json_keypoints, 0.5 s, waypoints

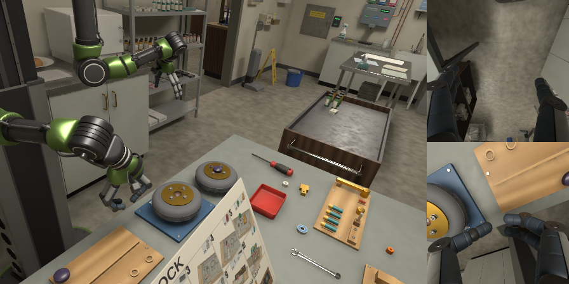R 474 -49 108, 0 -1 -100, -41 -91 1, 17, tips 0 -17 129, 12 17 130, -12 17 130. L 167 550 193, 4 13 -99, -98 17 -1, 126, tips 0 75 145, 12 -74 147, -12 -74 147. Base. Camera 879 -457 648, -35 79 -50, 88 46 12
{"right": {"points": [474.7, -48.1, 227.9, 482.0, -31.9, 107.8, 466.8, -65.5, 108.0], "thumb": [0.0, -17.2, 128.9], "index": [11.5, 16.8, 130.5], "middle": [-11.5, 16.8, 130.5]}, "left": {"points": [162.6, 534.0, 312.2, 94.9, 562.7, 192.5, 238.8, 537.5, 194.3], "thumb": [0.0, 75.2, 145.4], "index": [11.5, -74.1, 146.5], "middle": [-11.5, -74.1, 146.5]}, "base": [0.0, 0.0, 0.000]}

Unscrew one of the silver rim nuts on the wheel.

{"right": {"points": [503.4, 93.6, 223.8, 510.4, 111.8, 103.9, 496.7, 76.3, 103.8], "thumb": [0.0, -18.0, 129.4], "index": [11.5, 17.3, 131.0], "middle": [-11.5, 17.1, 130.9]}, "left": {"points": [162.5, 534.7, 311.9, 94.8, 563.2, 192.1, 238.7, 538.0, 193.9]}, "base": [0.1, -0.1, 0.000]}
